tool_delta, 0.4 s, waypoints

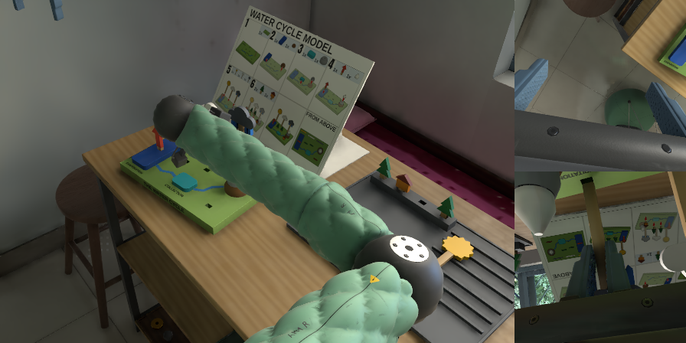R -39 659 926, 52 63 57, -74 0 67, 13. L -486 438 1113, 0 100 0, 88 0 -47, 110. Camera 776, 0 63 78, 100 0 0

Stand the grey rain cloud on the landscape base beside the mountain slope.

R502500502500499500494 L500499501500500500500
